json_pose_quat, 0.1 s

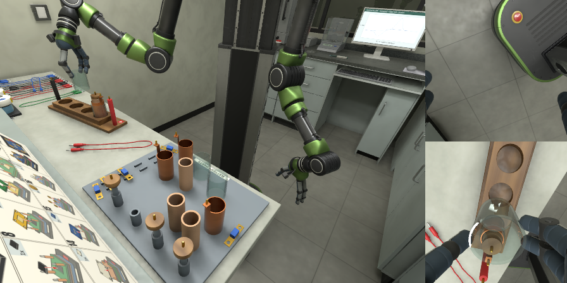R 298 -577 1060, 0 0 -100, -98 -19 -1, 48, tips 0 -33 145, 12 32 147, -12 33 146. L 166 314 674, -11 -10 -99, -69 -71 15, 126, tips 0 75 145, 12 -74 147, -12 -74 147. Base. Camera 915 205 1337, -79 -26 -56, -35 93 6
{"right": {"position": [0.298, -0.577, 1.060], "rotation": [0.002, -0.771, 0.637, -0.001], "gripper": 0.048, "thumb": [0.000, -0.033, 0.145], "index": [0.012, 0.032, 0.147], "middle": [-0.012, 0.033, 0.146]}, "left": {"position": [0.166, 0.314, 0.674], "rotation": [0.066, 0.923, -0.378, -0.033], "gripper": 0.126, "thumb": [0.000, 0.075, 0.145], "index": [0.012, -0.074, 0.147], "middle": [-0.012, -0.074, 0.147]}, "base": [0.000, 0.000, 0.000]}

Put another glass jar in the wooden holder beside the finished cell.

{"right": {"position": [0.289, -0.591, 1.006], "rotation": [-0.002, -0.767, 0.642, 0.001], "gripper": 0.034, "thumb": [0.000, -0.021, 0.142], "index": [0.012, 0.022, 0.145], "middle": [-0.012, 0.023, 0.145]}, "left": {"rotation": [0.066, 0.923, -0.378, -0.032]}}
